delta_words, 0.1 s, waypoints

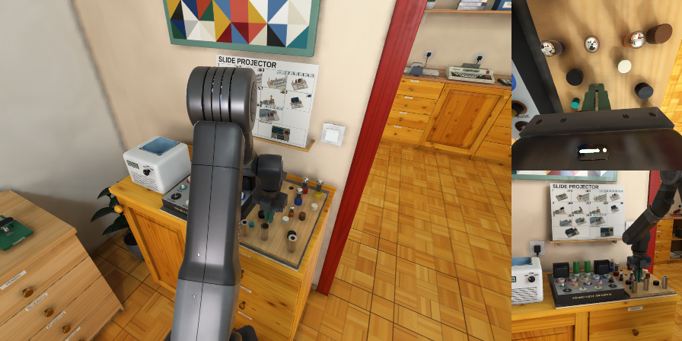R 47 639 601, 0 100 0, 89 0 -46, 5. Base. Camera 689, 0 58 81, 100 0 0

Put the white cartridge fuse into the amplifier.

R left 21 up 39 away 8 tipaway 0 close 5 B500500500
